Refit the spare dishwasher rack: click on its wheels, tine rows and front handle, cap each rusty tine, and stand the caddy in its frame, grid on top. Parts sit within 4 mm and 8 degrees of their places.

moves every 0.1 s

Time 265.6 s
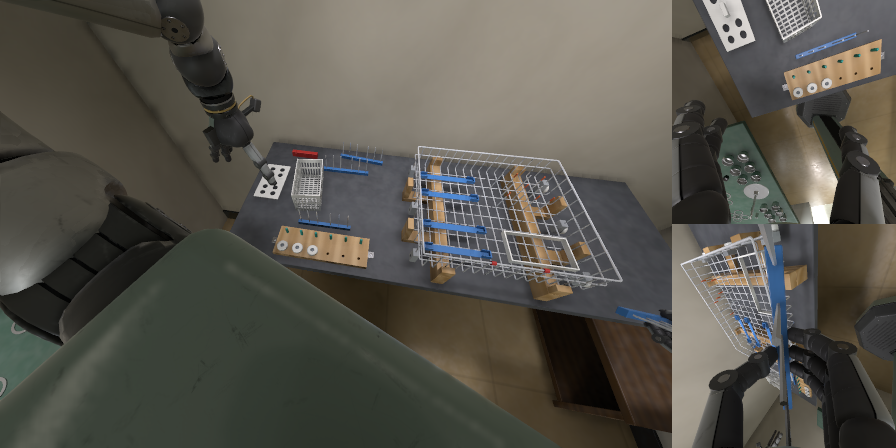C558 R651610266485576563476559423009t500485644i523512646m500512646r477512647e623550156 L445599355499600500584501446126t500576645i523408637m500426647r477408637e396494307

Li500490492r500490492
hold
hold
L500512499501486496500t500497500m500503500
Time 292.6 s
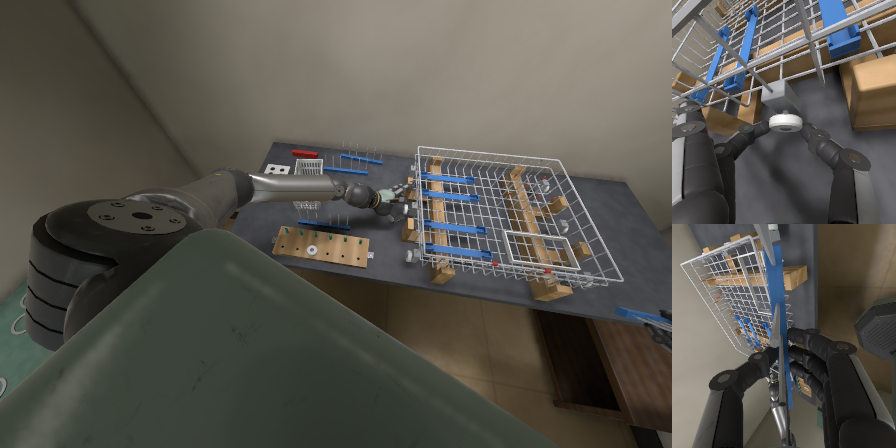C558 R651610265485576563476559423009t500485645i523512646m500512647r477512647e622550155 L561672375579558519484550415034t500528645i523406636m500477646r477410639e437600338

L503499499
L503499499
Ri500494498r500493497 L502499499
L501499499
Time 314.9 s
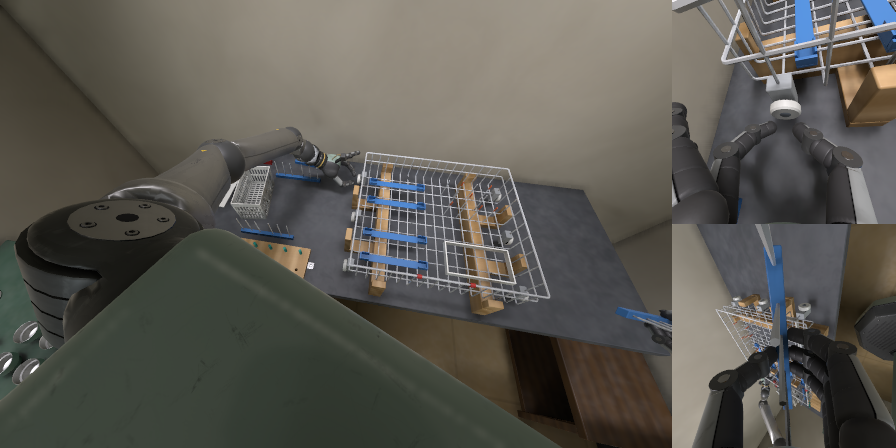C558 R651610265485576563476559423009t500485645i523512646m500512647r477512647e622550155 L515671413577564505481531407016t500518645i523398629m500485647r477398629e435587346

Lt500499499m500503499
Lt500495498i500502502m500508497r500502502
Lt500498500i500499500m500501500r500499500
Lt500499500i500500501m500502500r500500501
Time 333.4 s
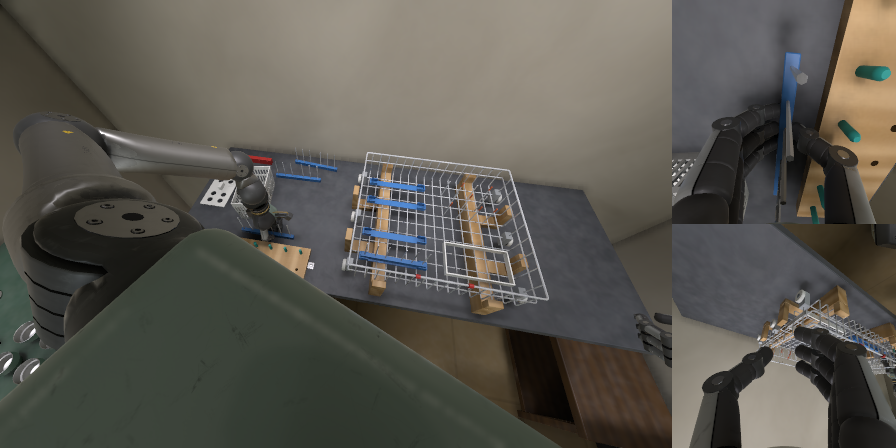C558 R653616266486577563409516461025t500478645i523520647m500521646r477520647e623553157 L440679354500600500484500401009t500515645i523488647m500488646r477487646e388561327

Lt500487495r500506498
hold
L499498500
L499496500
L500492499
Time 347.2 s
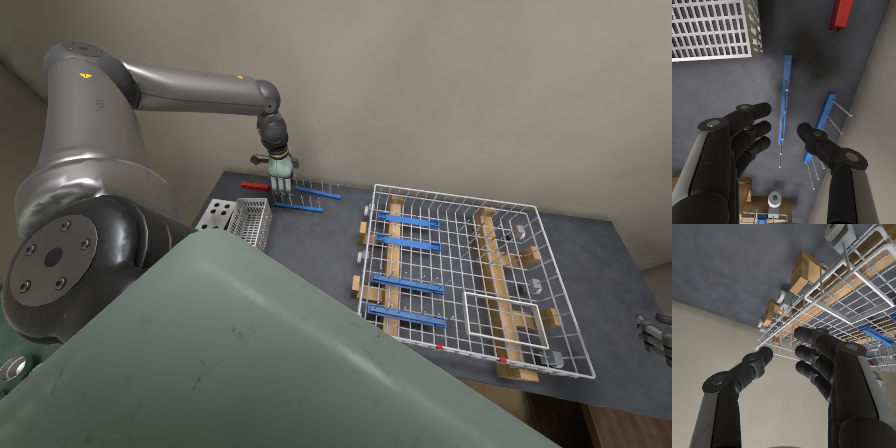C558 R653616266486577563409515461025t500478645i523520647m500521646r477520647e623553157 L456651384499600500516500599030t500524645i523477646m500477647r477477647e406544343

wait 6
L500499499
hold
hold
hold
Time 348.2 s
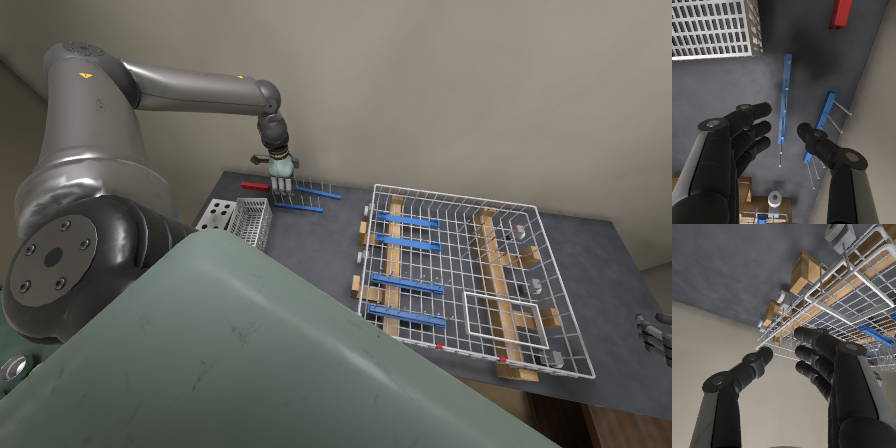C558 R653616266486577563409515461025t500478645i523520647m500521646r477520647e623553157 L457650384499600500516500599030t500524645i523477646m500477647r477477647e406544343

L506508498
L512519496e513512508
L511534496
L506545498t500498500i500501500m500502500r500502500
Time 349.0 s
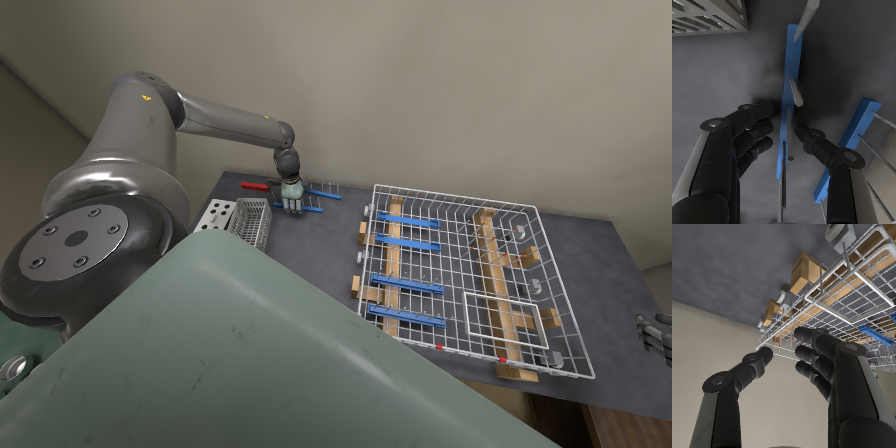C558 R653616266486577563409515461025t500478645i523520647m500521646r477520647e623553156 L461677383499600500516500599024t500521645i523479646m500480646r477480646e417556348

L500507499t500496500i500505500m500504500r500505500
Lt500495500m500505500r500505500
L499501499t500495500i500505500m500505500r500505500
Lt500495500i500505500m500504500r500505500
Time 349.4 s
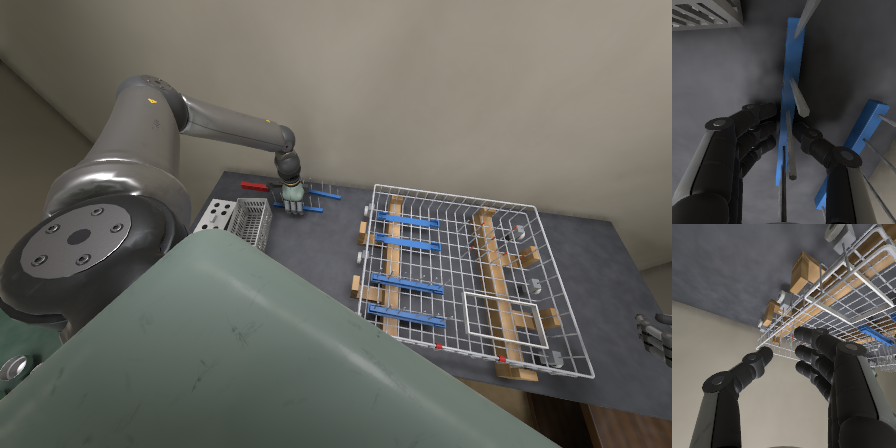C558 R653616266486576563409515461025t500478645i523520647m500521646r477520647e623553157 L461679383499600501516500599016t500518645i523483646m500484646r477485647e417557349

Lt500495500m500505500r500505500
Lt500495500i500505500m500505500r500505500
Lt500499500i500505500m500505500r500501500
Li500505500m500500499
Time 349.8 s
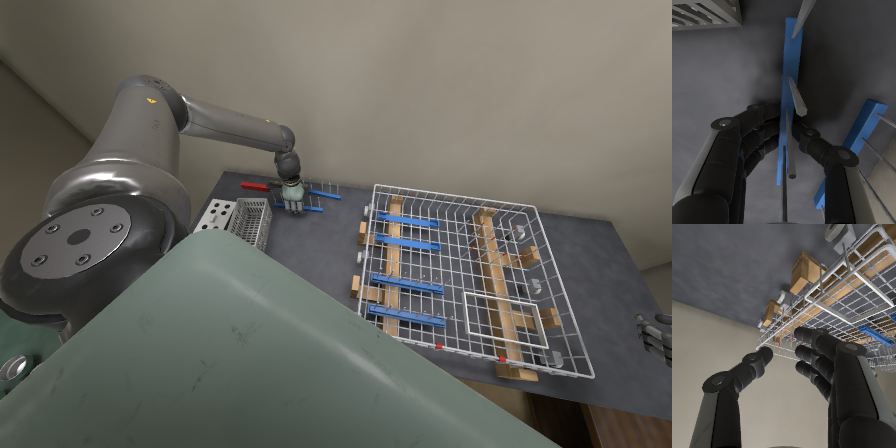C558 R653616266486577563409515461025t500478645i523520647m500521646r477520647e623553157 L461679383499600501516499599011t500517646i523488647m500488647r477488647e417557349

Lt500494498i500501499m500502499r500503499
Lt500489496i500502498m500504498r500506498
Lt500484494i500504498m500507498r500508497
Lt500485494i500505498
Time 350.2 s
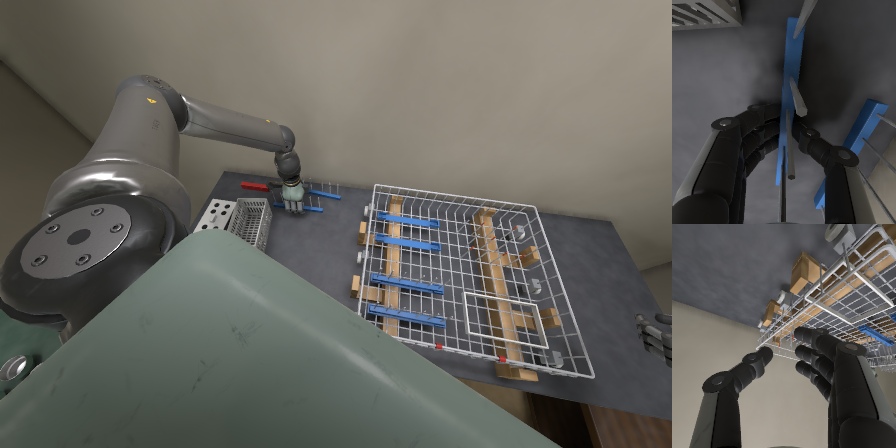C558 R653616266486577563409515461025t500478645i523520647m500521646r477520647e623553157 L461679383499600501516499599010t500516645i523488646m500488646r477489647e417557349

Li500506498
L498501498499500500500
hold
hold
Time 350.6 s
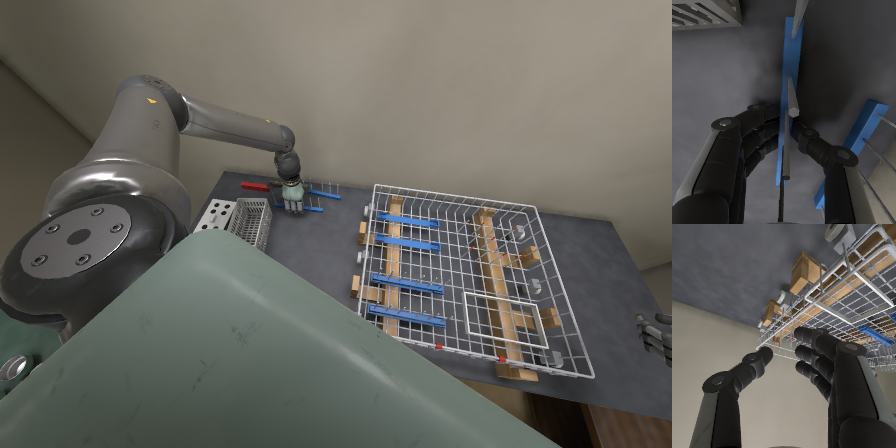C558 R653616266486577563409515461025t500478645i523520647m500521646r477520647e623553157 L461679383499600500516500599009t500515645i523488646m500488647r477489647e417557349

L499498498
L499493498
L504483497
L509472494
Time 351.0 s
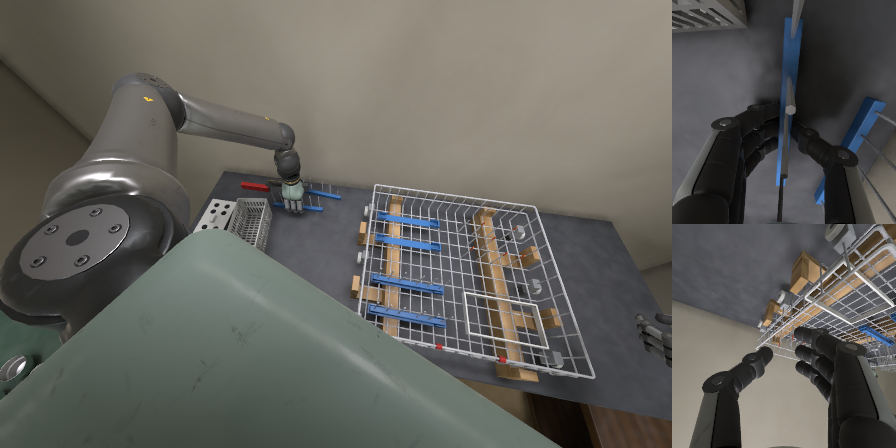C558 R653616266486577563409515461025t500478645i523520647m500521646r477520647e623553156 L462676382499600500516500599009t500515645i523488647m500488647r477489647e416556348

L518459490e498480500
L525450486500501500500
L529447484
L530447483
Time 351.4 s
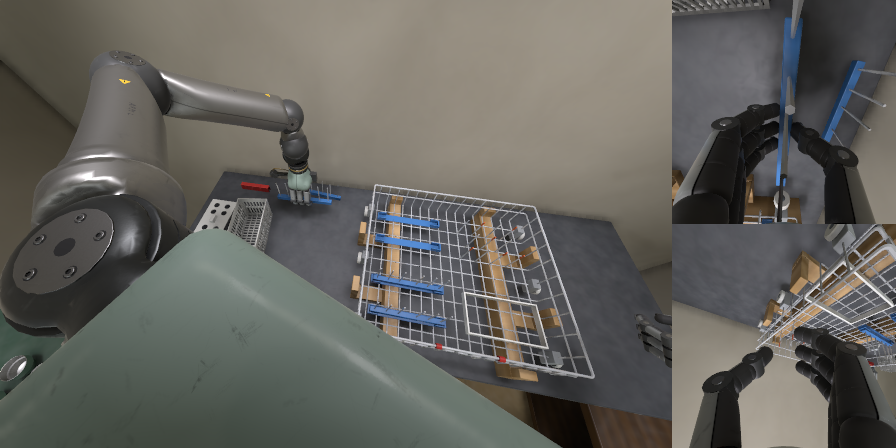C558 R653616266486577563409515461025t500478645i523520647m500521646r477520647e623553157 L472656377500600500516500599009t500515645i523488647m500488647r477489647e415548348

L533448482
L536450481
L540457478499501501500e531473509
L545462476e539467509
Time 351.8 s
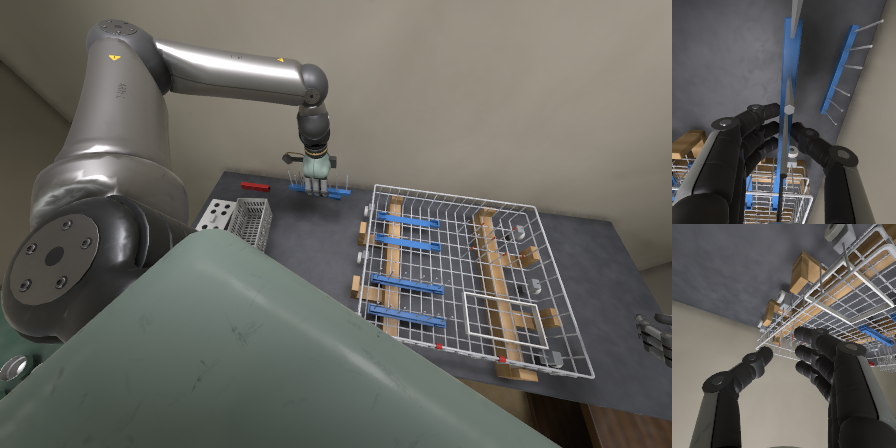C558 R653616266486577563409515461025t500478645i523520647m500521646r477520647e623553157 L489635369500600500517500599009t500515645i523488647m500488647r477489647e423538350

L549471474e546467507
L553481472e552475506
L554492471
L554499472500501500500
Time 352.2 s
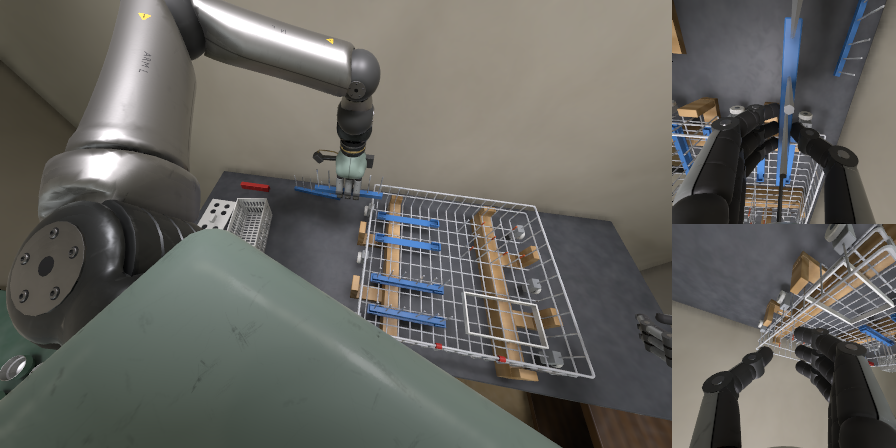C558 R653616266486577563409515461025t500478645i523520647m500521646r477520647e623553157 L512626358499600500517500599009t500515645i523488647m500488647r477489647e444527353

L555504472
L555508471
L553512471e559507493
L553516472e559510489
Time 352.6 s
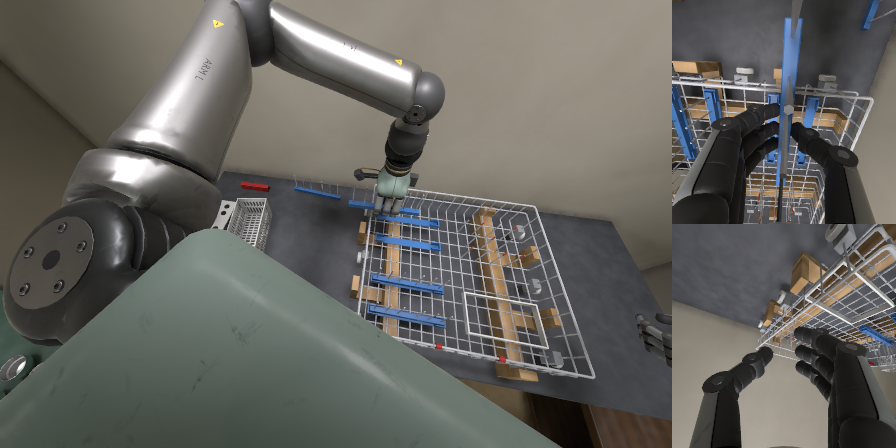C558 R653616266486577563409515461025t500478645i523520647m500521646r477520647e623553157 L537629345498600500518500598009t500515645i523488647m500488647r477489647e470529352

L550522474e554516487
L545528475500501499500
L530534483
L513537493
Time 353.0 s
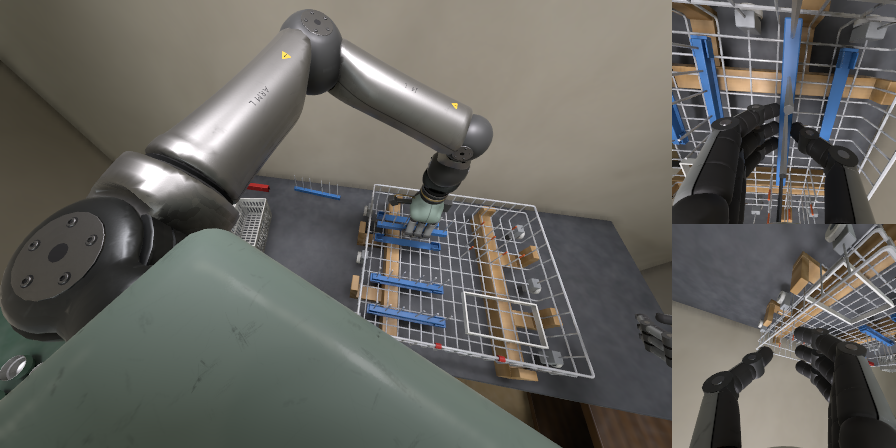C558 R652616266486576563409515461025t500478645i523520647m500521646r477520647e622553157 L556642335499600500519500598009t500515645i523488647m500488647r477489647e490538347

L502530499t500488495i500507497m500508497
L498519500
L498508500
hold
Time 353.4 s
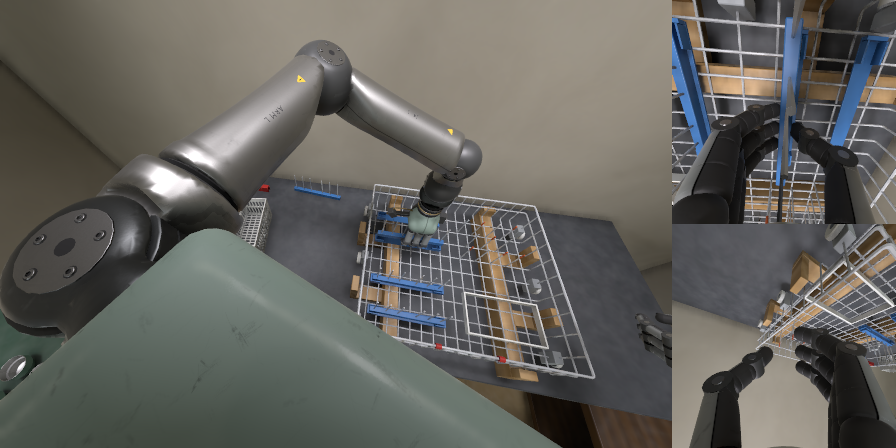C558 R652616266486577563409515461025t500478645i523520647m500521646r477520647e623553156 L557652334499600500519500598009t500515645i523488646m500488647r477489647e493545345

L499499500
hold
hold
hold
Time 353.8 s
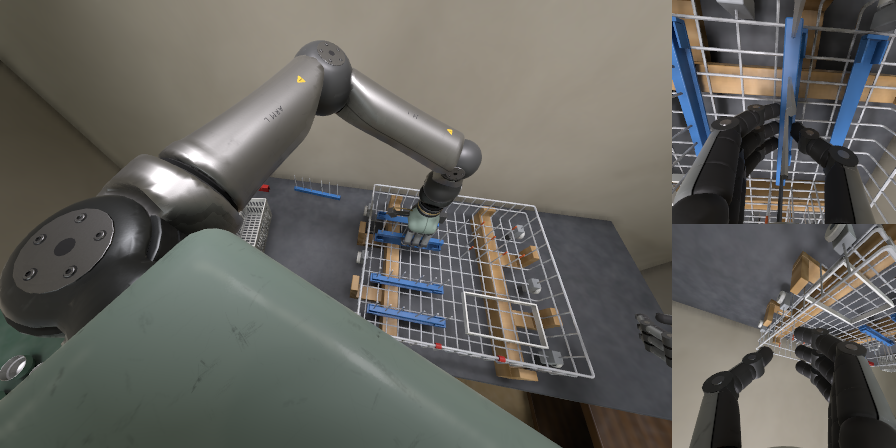C558 R652616266486576563409515461025t500478645i523520647m500521646r477520647e622553157 L557652335499600500519500598009t500515645i523488646m500488647r477489647e493545346

hold
hold
L498498500
hold
hold
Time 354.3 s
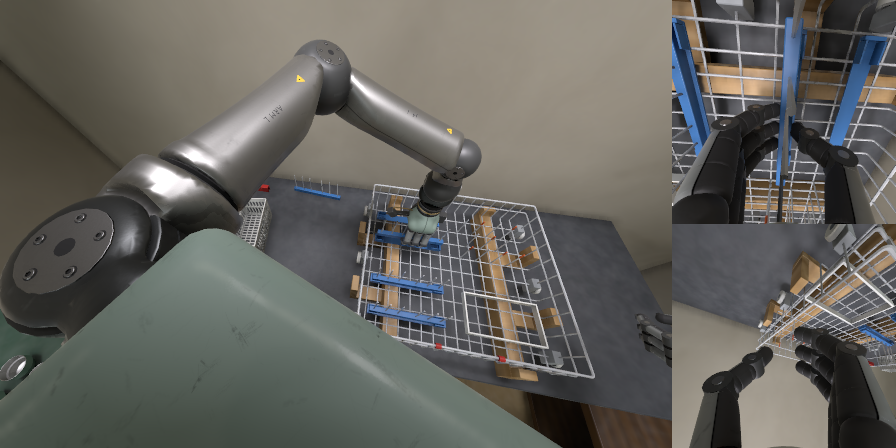C558 R652616266486576563409515461025t500478645i523520647m500521646r477520647e622553157 L557651335499600500519500598009t500515645i523488646m500488647r477489647e493544346

hold
L499503501499500500500
L499506502498500500500
L500507502498500499500
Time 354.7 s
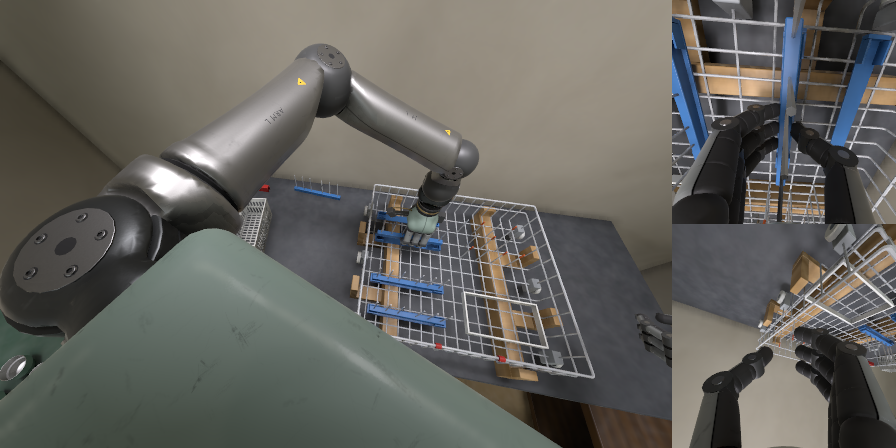C558 R652616266486577563409515461025t500478645i523520647m500521646r477520647e622553157 L557653336499600499519502598009t500515645i523488646m500488647r477489647e493546346

L500506502498500499500
L499504501
hold
hold
hold
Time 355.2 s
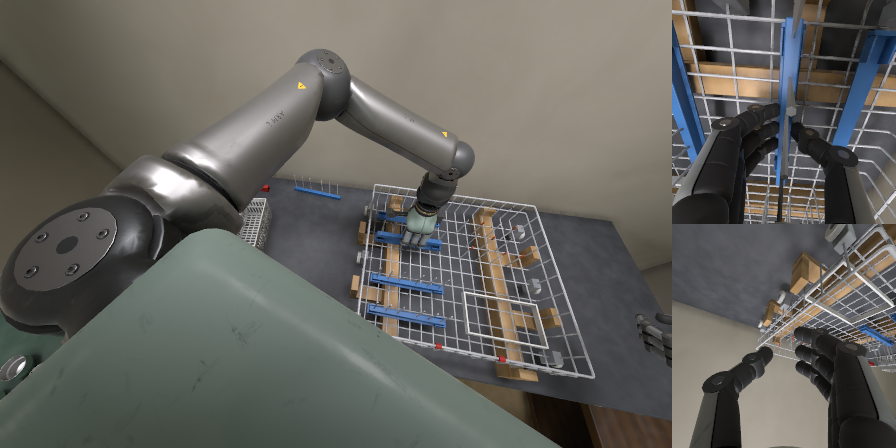C558 R652616266486576563409515461025t500478645i523520647m500521646r477520647e622553157 L557655336500600497519503598009t500515645i523488646m500488647r477489647e492547346

hold
L499500499500501501500
L500501499500501502500
L499504499500500503500
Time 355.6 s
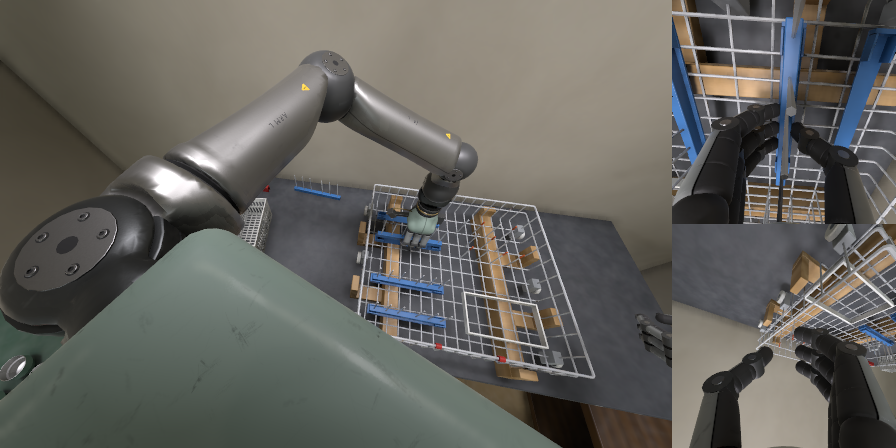C558 R652616266486577563409515461025t500478645i523520647m500521646r477520647e623553157 L558656336498600497519503598009t500515645i523488646m500488647r477489647e494547345

L498506500501500502500
L498506499
L498506500
L500504500500500500500
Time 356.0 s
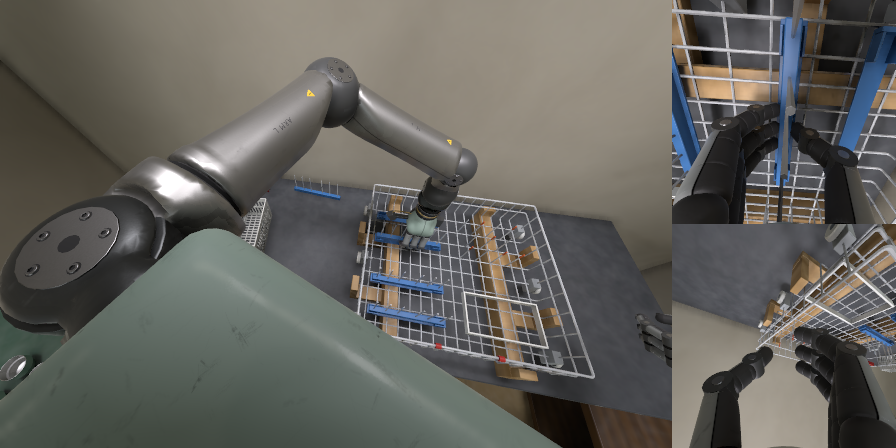C558 R652616266486577563409515461025t500478645i523520647m500521646r477520647e622553157 L557659336496600498520503598009t500515645i523488646m500488647r477489647e496549344

L502501499
L501500499500500498500
L499500499499500496500
hold
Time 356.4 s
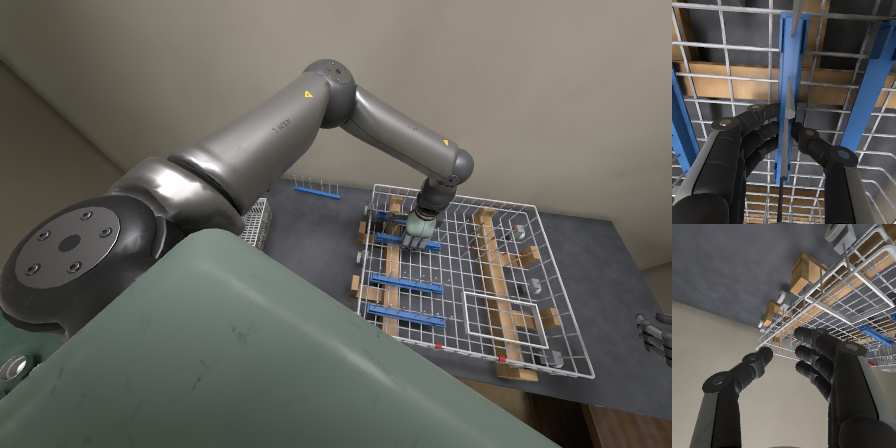C558 R652616266486576563409515461025t500478645i523520647m500521646r477520647e622553157 L558659336499600497520503598009t500515645i523488646m500488647r477489647e495550345

hold
L499499499
hold
Lt500484493i500509496m500510495r500509496
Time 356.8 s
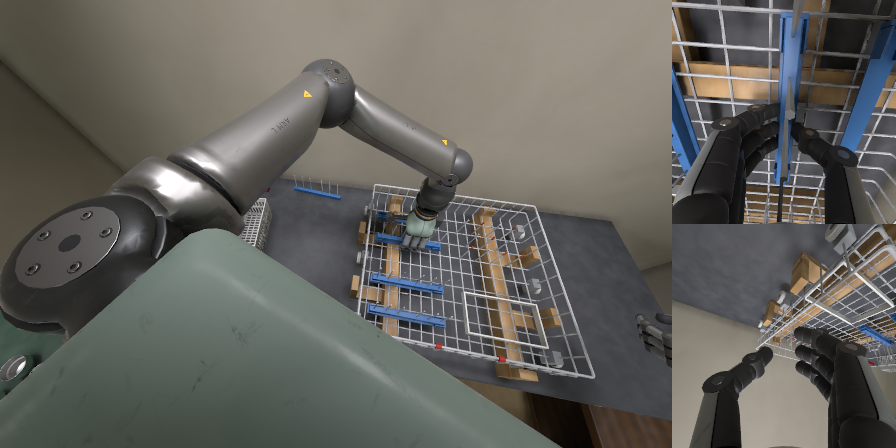C558 R652616266486576563409515461025t500478645i523520647m500521646r477520647e622553157 L558659336499600497520503598009t500515645i523488646m500488647r477489647e494550345

L498501500t500473485i500515493m500516492r500516493
L498504500t500464477i500521490m500522489r500521490
L498505500t500464476r500521490
L498505499
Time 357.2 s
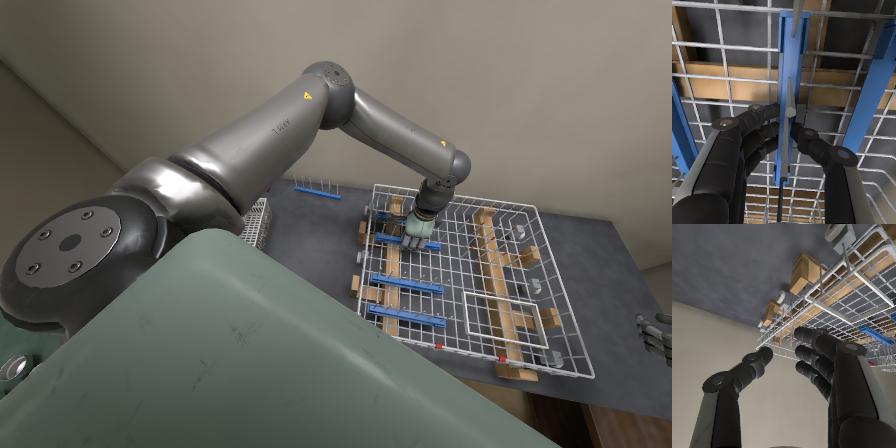C558 R652616266486576563409515461025t500478645i523520647m500521646r477520647e623553157 L558661336499600497520503598007t500514644i523489646m500489646r477489646e494551345

L498508499
L498510499t500465477
Lt500464476i500520491m500521491
hold
hold
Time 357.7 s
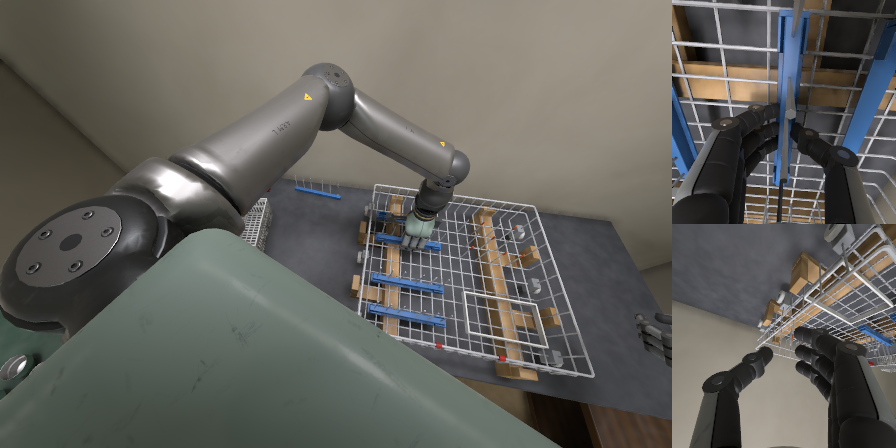C558 R653616266486576563409515461025t500478645i523520647m500521646r477520647e623553158 L558661337500600497520503598007t500514644i523489646m500489646r477489646e495551346

L498505499
L498503499t500471483i500515493m500516493r500516493
L498502499t500490496i500505498m500506498r500506498
Lt500501500i500501500m500500499r500499500
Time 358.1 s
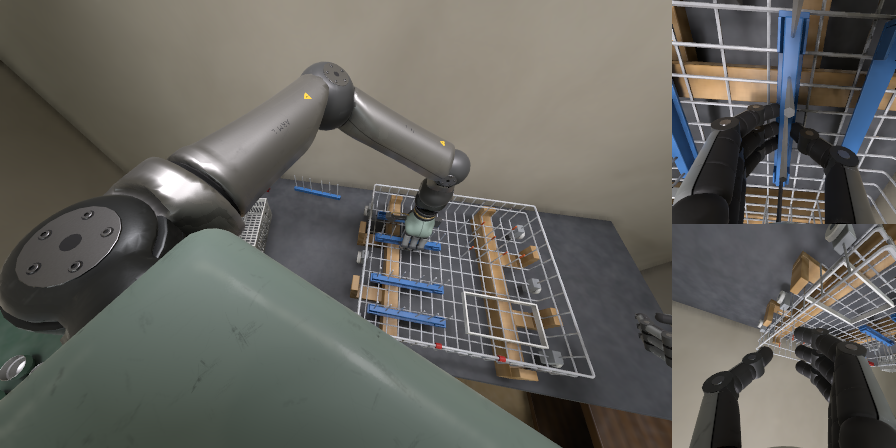C558 R653616266486577563409515461025t500478645i523520647m500521646r477520647e623553157 L558661336499600496520504598009t500515644i523488646m500489646r477489646e494551345

Li500499500m500499500
Lr500499500
Lt500500499i500499500m500499500r500499500
Lt500502500i500497500m500497500r500497500
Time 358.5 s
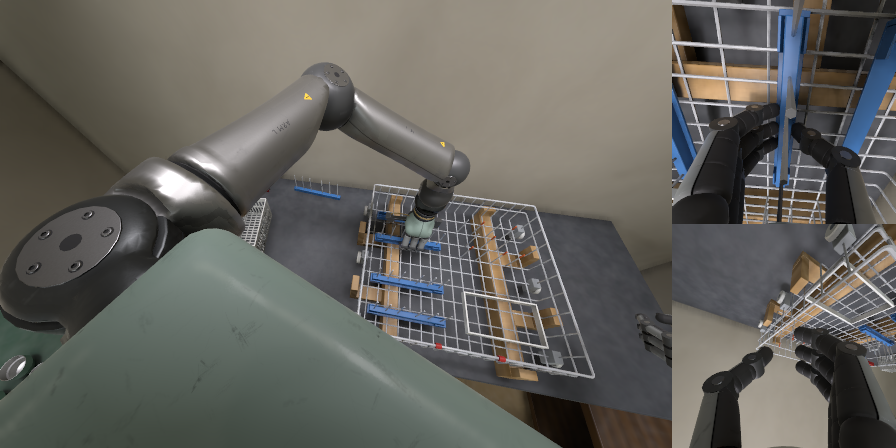C558 R652616266486577563409515461025t500478645i523520647m500521646r477520647e623553157 L558661336499600497520503598012t500517644i523487646m500487646r477487646e494551345

Lt500506500i500493500m500492500r500492500
Lt500508500i500492500r500490500
Lt500508500i500495500r500494500
Lt500504500
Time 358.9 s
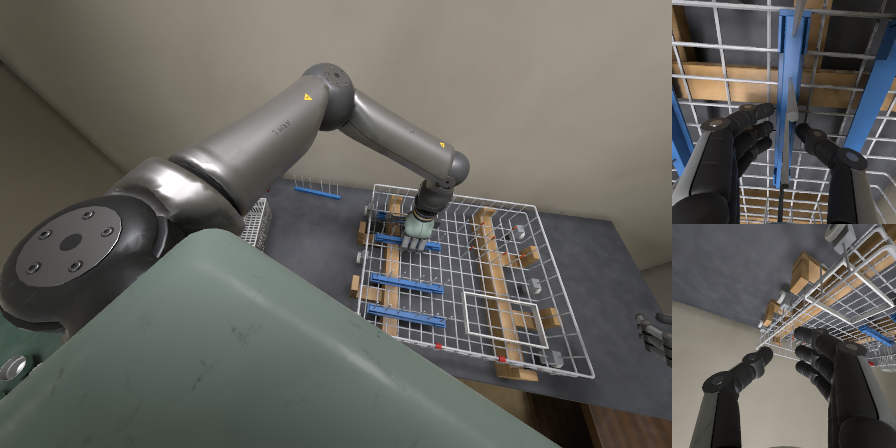C558 R652616266486576563409515461025t500478645i523520647m500521646r477520647e622553157 L558661336499600497520503598027t500524644i523480646m500480646r477479646e494551345

Lt500500501
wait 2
L499496499t500498500e503495498
L499492499t500499500
L499483500
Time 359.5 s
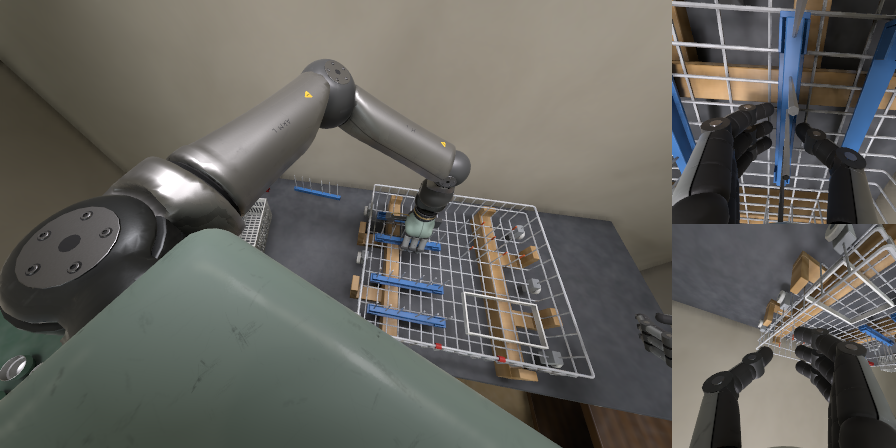C558 R652616266486576563409515461025t500478645i523520647m500521646r477520647e622553157 L558660336499600497520503598026t500523645i523480646m500479646r477479646e494550345

L497473501
L493460504
L487451510500497500500t500502500i500497500m500498500r500498500
L479454517500485501500
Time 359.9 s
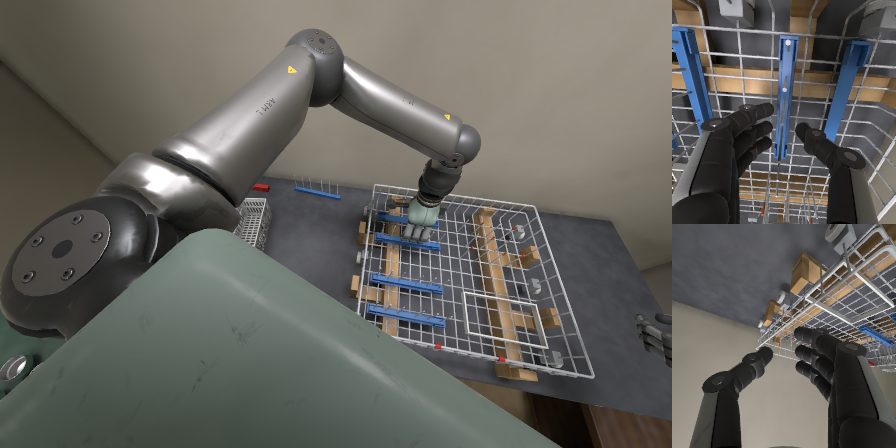C558 R652616266486576563409515461025t500478645i523520647m500521646r477520647e622553157 L555644338500600497518503598026t500523645i523479646m500479646r477479646e488540348

L471467524500472501500
L466479529500462501500e466485510
L465488531500456502500e470486507
L465493532501454502500
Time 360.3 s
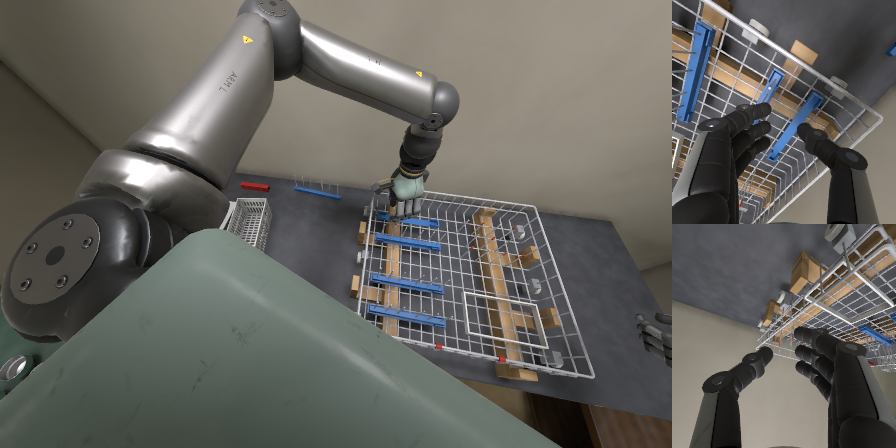C558 R652616266486576563409515461025t500478645i523520647m500521646r477520647e623553157 L542633350500600497465503594030t500524645i523477646m500477646r477477647e474533352

L464496532501454501500e468501507
L463497532501454501500e468498505
L463497532500454501500e471498503
L464499532500454501500
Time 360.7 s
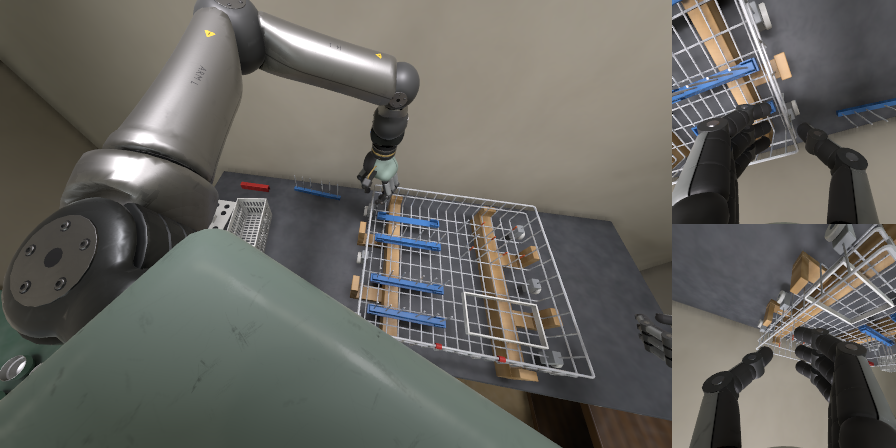C558 R653616266486577563409515461025t500478645i523520647m500521646r477520647e623553157 L527632364500600498413501549030t500524645i523477646m500477646r477477647e459533354

L463501533501453501500
L463504532501453501500e475505501
L464506532500453501500e481502500
L465510531500454500500e482507500
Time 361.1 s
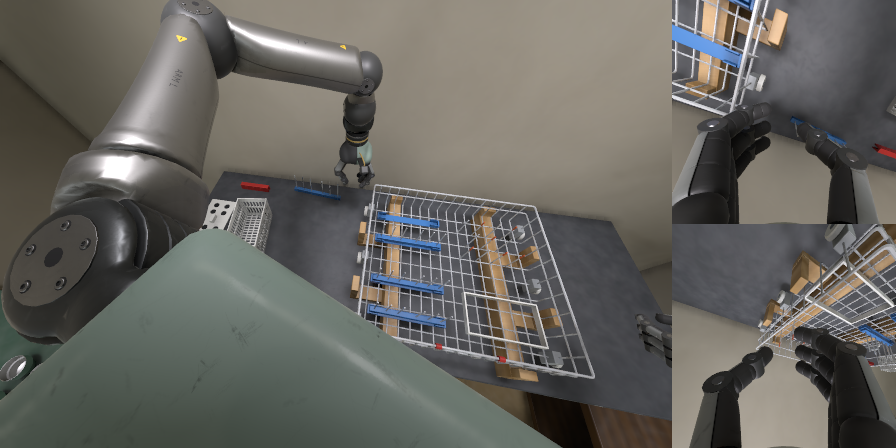C558 R653616266486576563409515461025t500478645i523520647m500521646r477520647e623553156 L511634379500600498402499479030t500524645i523477646m500477646r477477647e447535355

L466514531501454500500e482512500
L466518531501453501500
L468520529500455500500
L470523526500456500500
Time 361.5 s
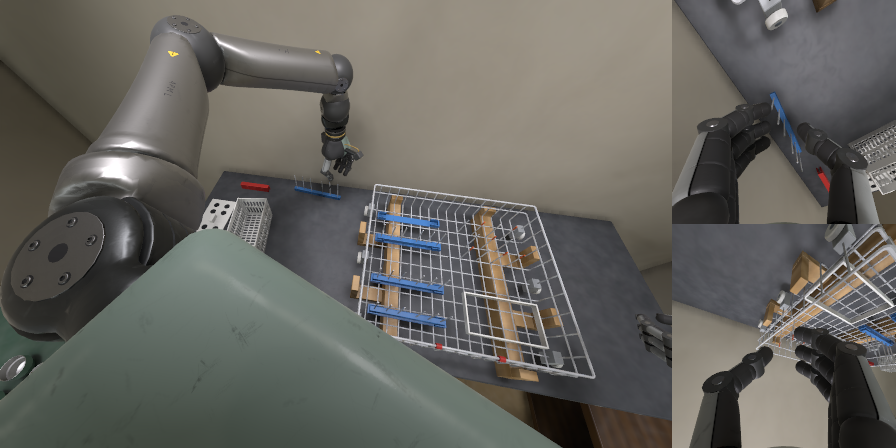C558 R653616266486576563409515461025t500478645i523520647m500521646r477520647e623553157 L497641392500600499439499421030t500524645i523477646m500477646r477477647e439542355

L473523523501460500500
L482520515501476500500
L491515507
L497507502501499500500
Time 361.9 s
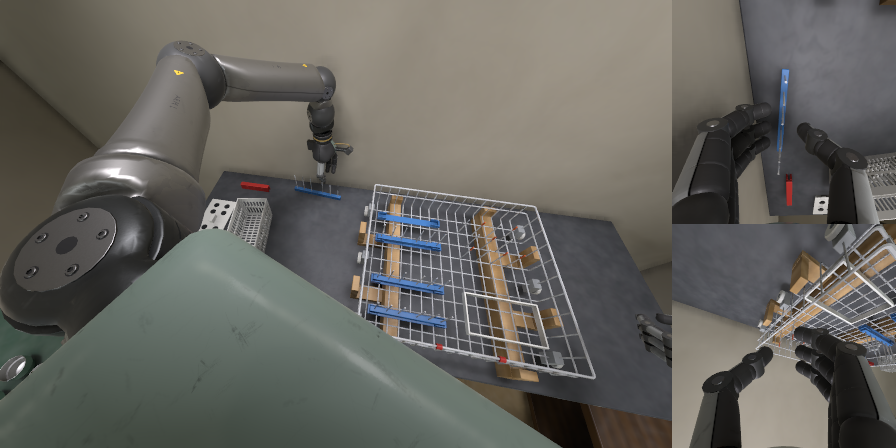C558 R653616266486577563409515461025t500478645i523520647m500521646r477520647e623553156 L489650399500600499473500404030t500524645i523477646m500477646r477477647e438548355

L499501500
hold
hold
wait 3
L500500499
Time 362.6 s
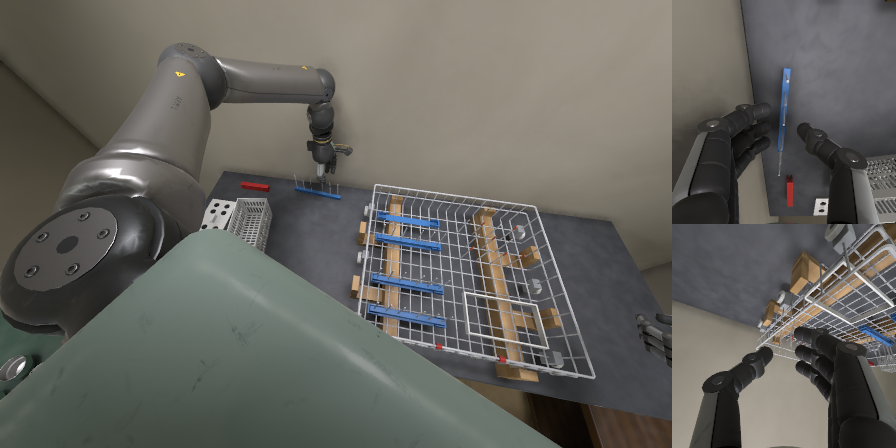C558 R653616266486577563409515461025t500478645i523520647m500521646r477520647e623553156 L488651400500600500473500404030t500524645i523477646m500477646r477477647e437549355

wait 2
L499499499
hold
L497500500
L488504502e498498500
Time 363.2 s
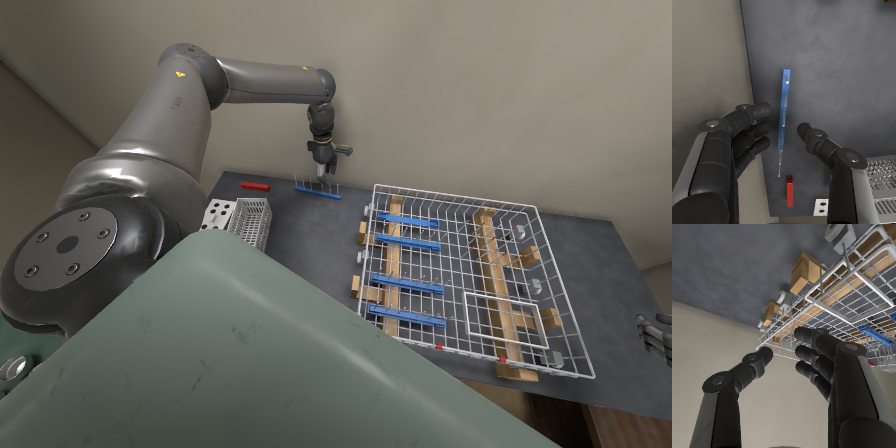C558 R653616266486577563409515461025t500478645i523520647m500521646r477520647e623553156 L488651400500600500473500404030t500524645i523477646m500477646r477477647e437549355

L478511505
L477527507
L480543506t500498500i500501500m500501500r500502500
L488548503t500496500i500504500m500504500r500504500
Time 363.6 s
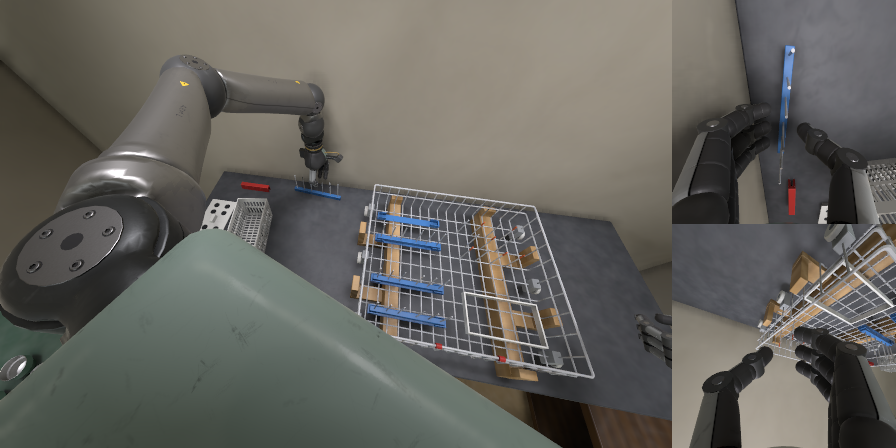C558 R653616266486577563409515461025t500478645i523520647m500521646r477520647e623553157 L480663402500600500473500404030t500524645i523477646m500477646r477477647e436554355

L496545500500501500500
L500533499t500499500i500499500m500499500r500501500
L500519499t500496499i500501500m500501500r500502500
L499508499t500498500r500501500
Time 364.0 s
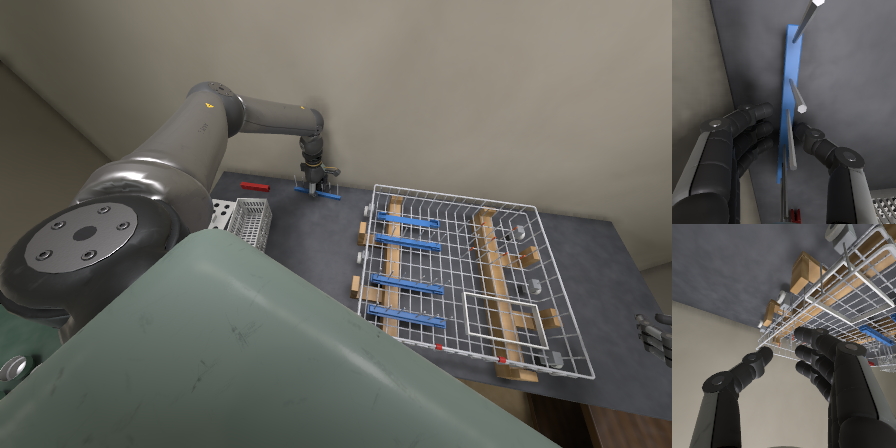C558 R653616266486577563409515461025t500478645i523520647m500521646r477520647e623553156 L479678402500600499472499404025t500521645i523479646m500479646r477480646e441563354

Lt500495500i500504500m500504500r500505500
Lt500496500i500504500m500504500
Lt500495500i500504500m500504500r500505500
Lt500495500i500504500m500504500r500505500
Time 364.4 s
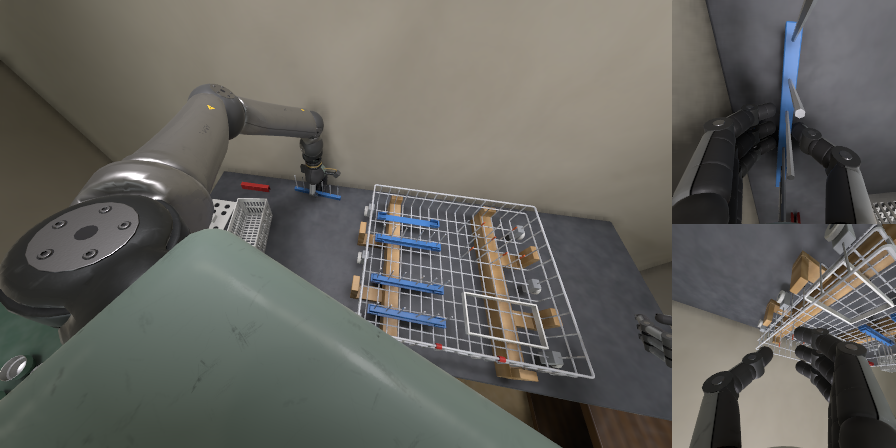C558 R653616266486577563409515461025t500478645i523520647m500521646r477520647e623553156 L479679402500600500472500404016t500517645i523483646m500483646r477485647e441564354

Lt500495500i500504500m500504500r500505500
Lt500501500i500504500m500504500r500502500
Lt500501500i500504500m500504500r500500499
Lt500496499i500501500m500501500r500502499
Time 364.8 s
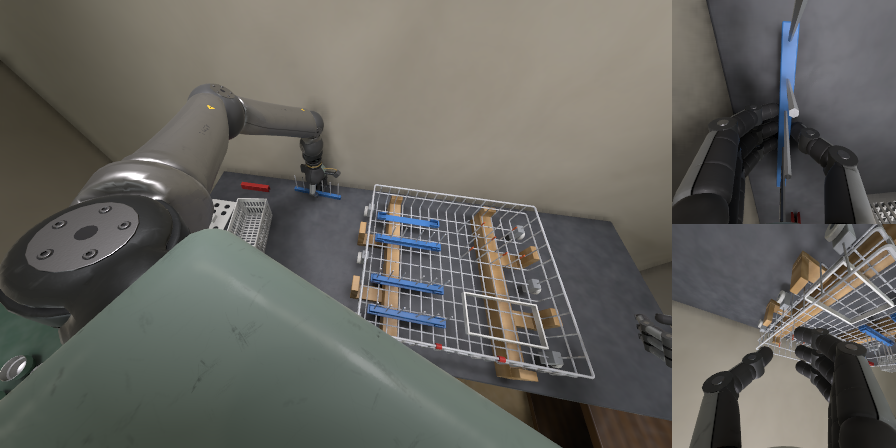C558 R653616266486577563409515461025t500478645i523520647m500521646r477520647e623553156 L479679403500600500472500404012t500516645i523486647m500487647r477487647e441564354

Lt500490496i500501499m500502499r500505498
Lt500485494i500503498m500503498r500507498
Lt500485494i500505498m500505498
Lt500487495i500506498m500506498r500508498
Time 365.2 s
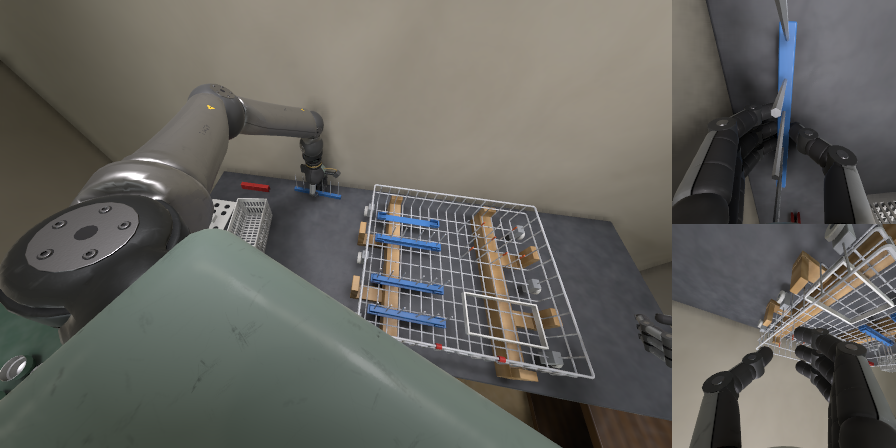C558 R653616266486577563409515461025t500478645i523520647m500521646r477520647e623553156 L479679402500600500472500404010t500513644i523485646m500486646r477487646e441564354

Lt500488495
Lr500508497
hold
hold
L499496499
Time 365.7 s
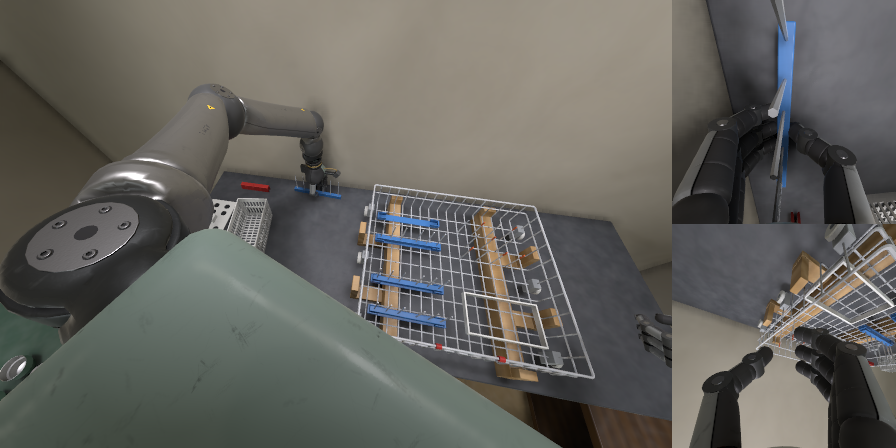C558 R653616266486577563409515461025t500478645i523520647m500521646r477520647e623553156 L479679402500600500472500404010t500513645i523485646m500486647r477487647e441564354

L499492499
L497482496e493486501
L496470492
L499456490
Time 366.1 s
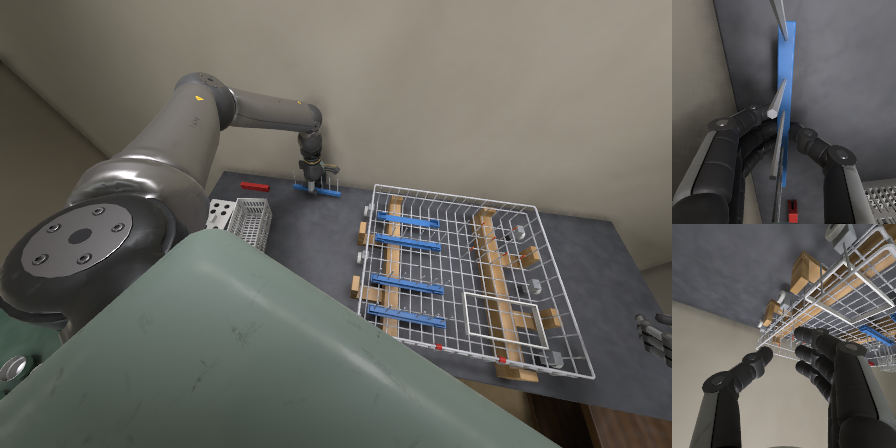C558 R653616266486577563409515461025t500478645i523520647m500521646r477520647e623553156 L478671401500600500472500404010t500513645i523485646m500486647r477487647e436558354

L505448489500502500500
L521451485500518500500
L536460480499534500500e515475504
L544466477500543501500e524475504
